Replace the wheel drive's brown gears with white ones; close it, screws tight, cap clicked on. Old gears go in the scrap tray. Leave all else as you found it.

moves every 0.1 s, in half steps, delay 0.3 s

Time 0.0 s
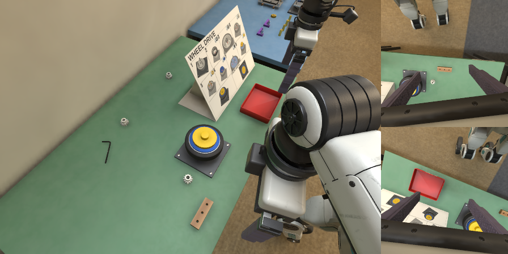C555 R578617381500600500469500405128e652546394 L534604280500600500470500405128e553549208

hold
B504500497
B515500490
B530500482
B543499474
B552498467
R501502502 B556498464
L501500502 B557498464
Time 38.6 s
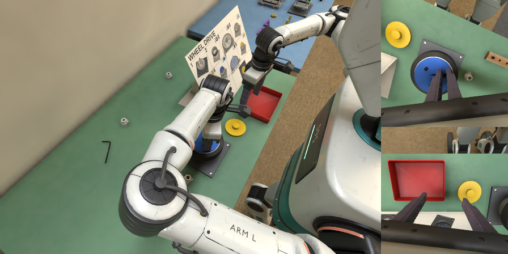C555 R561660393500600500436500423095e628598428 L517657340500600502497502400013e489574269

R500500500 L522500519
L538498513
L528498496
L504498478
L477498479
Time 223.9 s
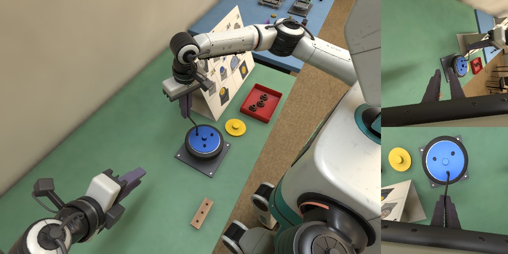C555 R499650366500600500417500444004e570589391 L471630302528568567547429552020e498595199

R500506500
hold
R500502500
hold
hold
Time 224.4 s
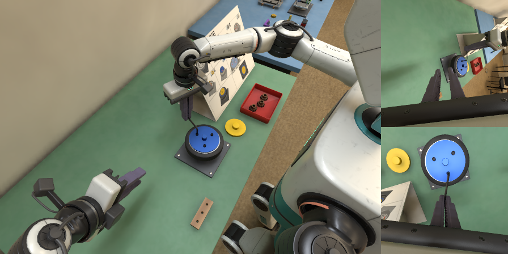C555 R499652366500600500417500444004e570590391 L471630302528568567547429552020e498595199

R512502508500522500500
R525502514500546500500
R530502513500552500500
R531500509501550498500
R532500505501552498500
R532500503501552498500
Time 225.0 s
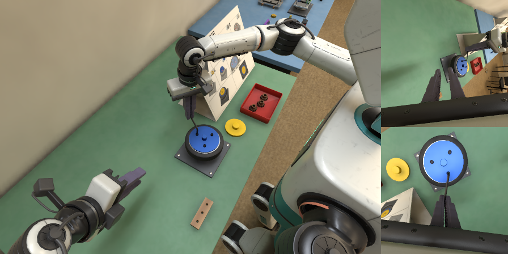C555 R504652368499600499405499469004e574590395 L471630302528568567547429552020e498595199

R534500499501550498500
R535500495501550498500
R533500493501552498500
R532502489499552498500
R531502486499550498500
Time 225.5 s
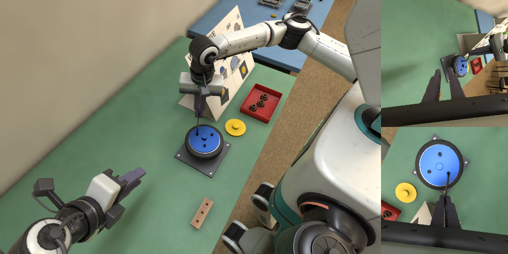C555 R512652368499600500402499519004e580590402 L471630302528568567547429552020e498595199

R530500482499550498500
R527500479499550498500
R526500476499550498500e502490501
R525500472499552498500
R522500469499552498500
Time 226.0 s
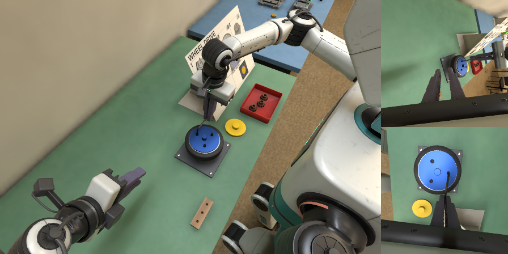C555 R520652364499600501423499564004e584590405 L471630302528568567547429552020e498595199

R518500466499550498500
R515500463496550499500
R511500462496552499500
R508500459496552499500
R504500457496552499500
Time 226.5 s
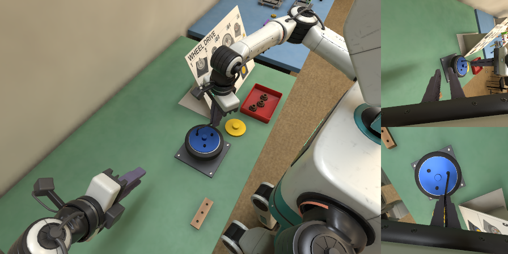C555 R525652358499600501464498593004e583587404 L471630302528568567547429552020e498595199

R500500458496550501500
R496500457498550501500
R492500456498552501500
R486500456496554501500
R481502457495552503500
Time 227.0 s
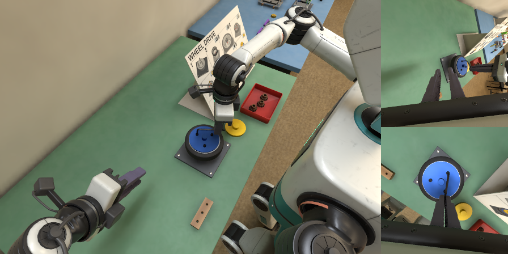C555 R526652349500600502513498599004e579586400 L471630302528569567547429552020e498595199

R476502460495552503500 L499500498
R472502461495554503500
R469502464496554505500
R464502467496552505500
R461502470496554505500
